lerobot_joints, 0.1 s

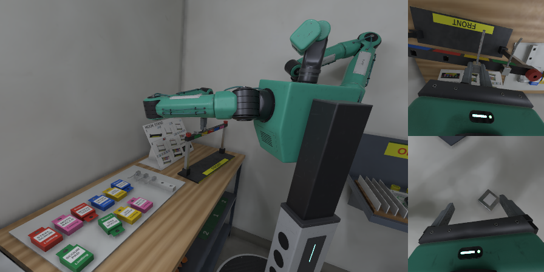R joints 156 34 -121 138 -69 114 -94, 362 -285 551, 25 -78 -58, 25 63 -74, 110. L joints 71 58 -69 117 84 -98 98, 508 286 281, -1 -1 -100, -66 75 -1, 17. Torso joints 794. Base. Camera -608 605 608, 91 -27 -31, -25 -96 9
{"right_j1.pos": 155.5, "right_j2.pos": 33.6, "right_j3.pos": -120.5, "right_j4.pos": 137.9, "right_j5.pos": -68.8, "right_j6.pos": 114.1, "right_j7.pos": -93.9, "right_grip.pos": 100, "left_j1.pos": 71.3, "left_j2.pos": 58.5, "left_j3.pos": -69.1, "left_j4.pos": 117.0, "left_j5.pos": 84.1, "left_j6.pos": -98.0, "left_j7.pos": 97.9, "left_grip.pos": 15, "t1.pos": 793.8, "forward.pos": 0.0, "left.pos": 0.0, "turn_left.pos": 0.0}

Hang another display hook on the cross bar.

{"right_j1.pos": 155.6, "right_j2.pos": 33.6, "right_j3.pos": -120.5, "right_j4.pos": 137.9, "right_j5.pos": -68.8, "right_j6.pos": 114.2, "right_j7.pos": -93.9, "right_grip.pos": 100, "left_j1.pos": 70.8, "left_j2.pos": 58.6, "left_j3.pos": -69.3, "left_j4.pos": 117.0, "left_j5.pos": 83.7, "left_j6.pos": -97.5, "left_j7.pos": 97.8, "left_grip.pos": 0, "t1.pos": 793.8, "forward.pos": 0.0, "left.pos": 0.0, "turn_left.pos": 0.0}
